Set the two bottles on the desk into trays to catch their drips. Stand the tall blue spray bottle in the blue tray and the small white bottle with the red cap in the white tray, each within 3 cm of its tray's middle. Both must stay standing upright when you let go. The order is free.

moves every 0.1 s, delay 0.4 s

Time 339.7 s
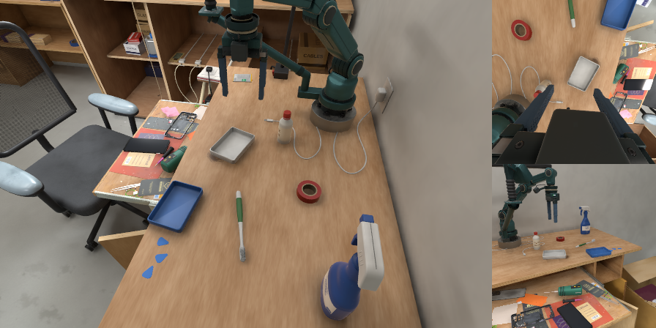C548 R498587386500600500402500518080

hold
R503503501
R509509503
R515515506
R521520508
R526524511
R532527513
R539529516
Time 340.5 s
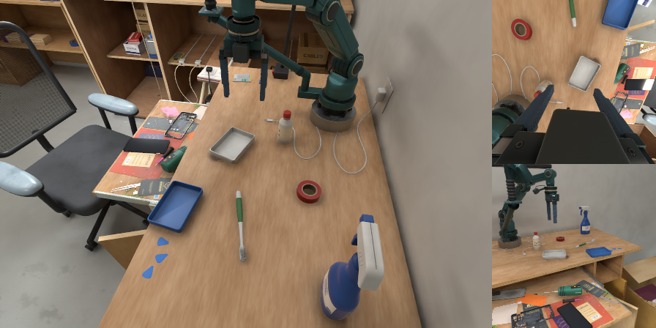C548 R499588386500600500402500518080

R545527518
R550521520
R550515520
R544511518
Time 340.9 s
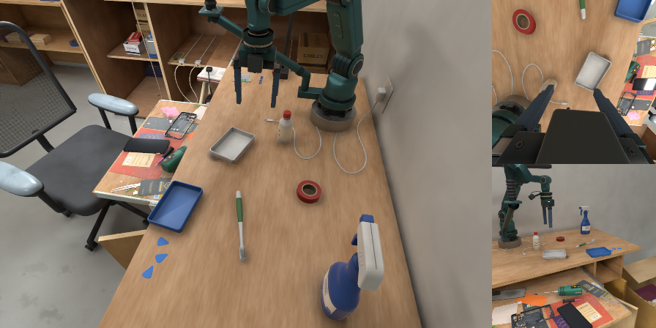C548 R508596390499600500402500518080

R534508514
R520505509
hold
R503501502
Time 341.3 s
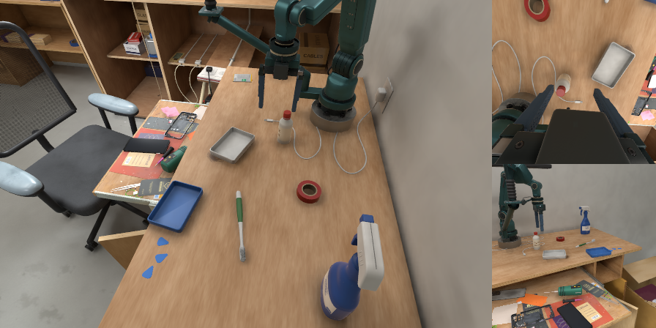C548 R523603396499600500402499518080

hold
hold
R501515500
R500530500
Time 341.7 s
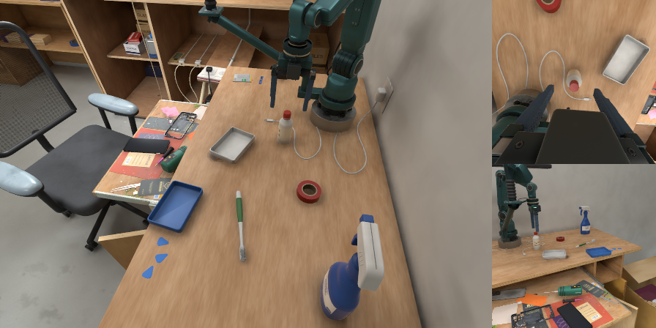C548 R530604398499600500402500518080

R500545500
R500551500
R501547500
R501538500
R500523500
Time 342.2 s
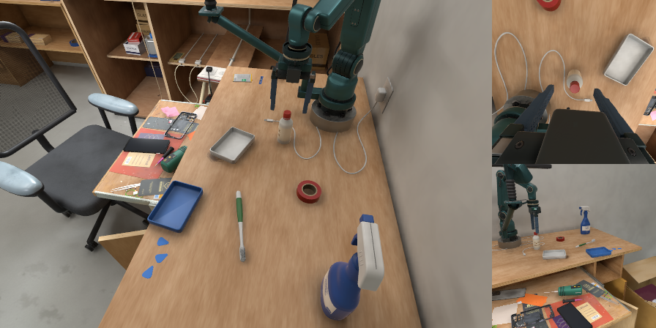C548 R530608399500600500402500518080

hold
R500503500
R500500500500500500460
R500500500500500500460
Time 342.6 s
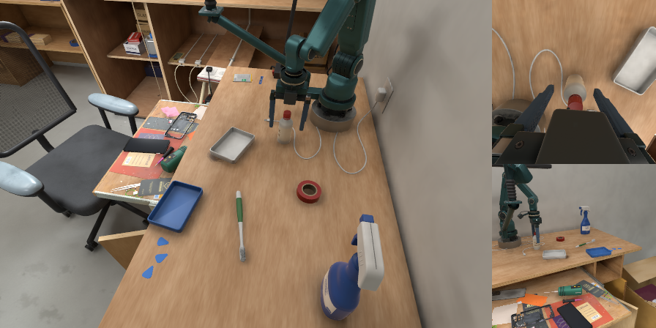C548 R530624399500600500402500518080

R500500500500500500465
hold
hold
hold
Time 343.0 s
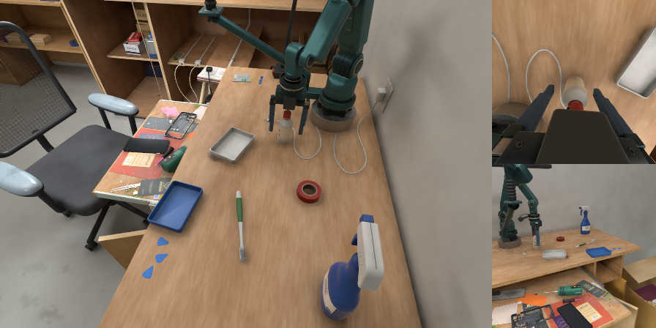C548 R530627399500600500402500518065

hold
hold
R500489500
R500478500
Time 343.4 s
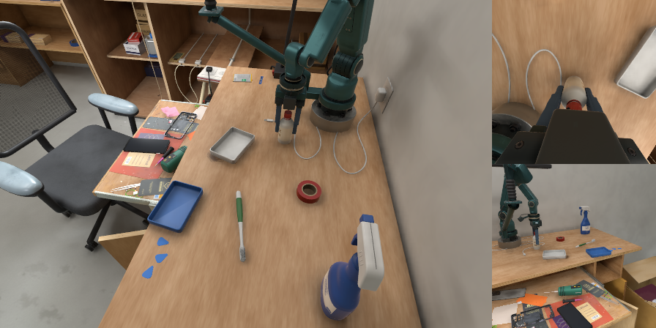C548 R530627399500600500402500518041

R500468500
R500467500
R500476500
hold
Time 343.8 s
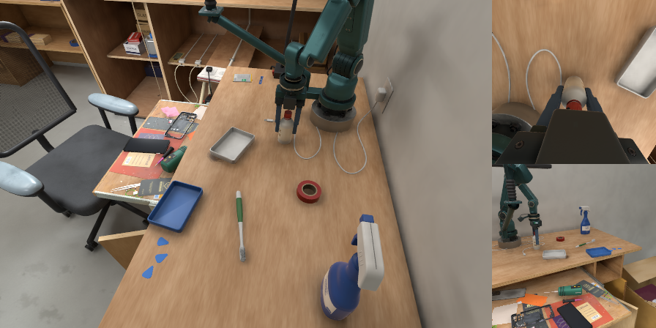C548 R530626399500600500402500518041

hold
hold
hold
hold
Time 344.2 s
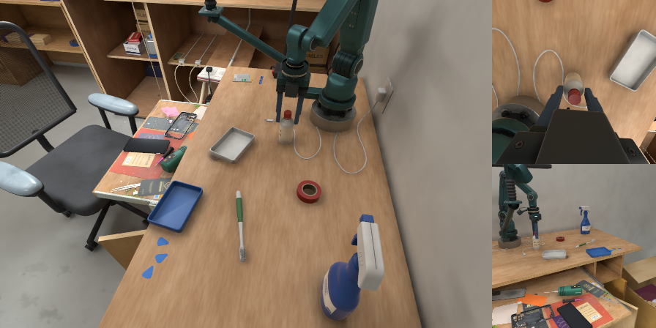C548 R530616399500600500402500518043

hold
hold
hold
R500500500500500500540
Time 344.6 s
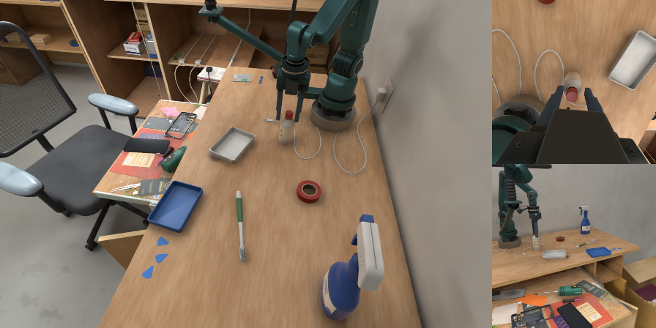C548 R530615399500600500402500518042

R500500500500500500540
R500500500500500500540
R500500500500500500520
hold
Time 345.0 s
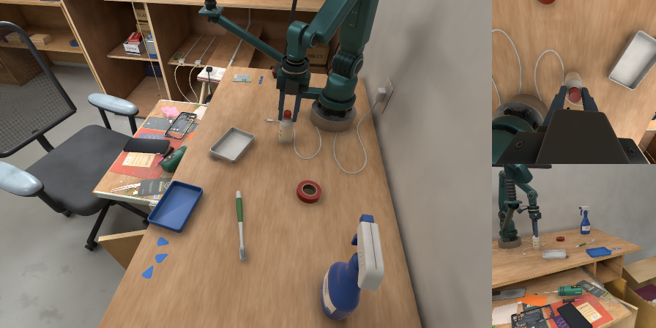C548 R530615399500600500402500518030

hold
R501507500
R502520500
R503530500
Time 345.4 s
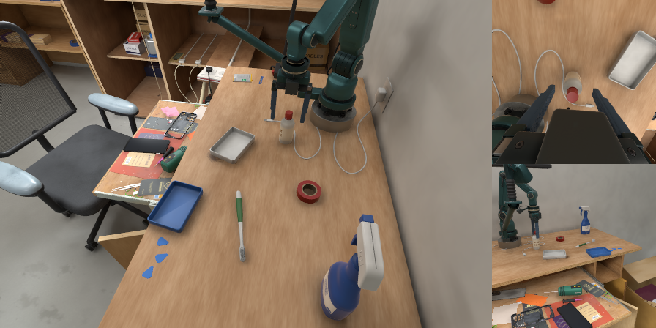C548 R530615399500600500402500518080

R503533500
R502526500
hold
hold
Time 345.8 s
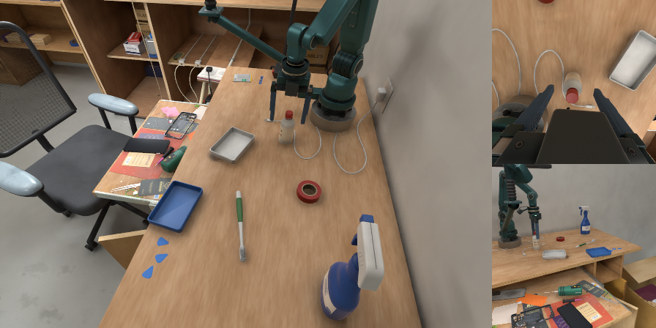C548 R530617398500600500402500518080

hold
R500500500500500500460
R500500500500500500460
R500500500500500500460
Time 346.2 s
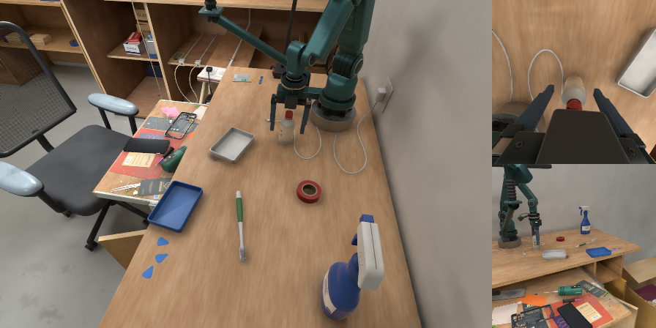C548 R531626399500600500402500518080

R500500500500500500487
hold
hold
hold
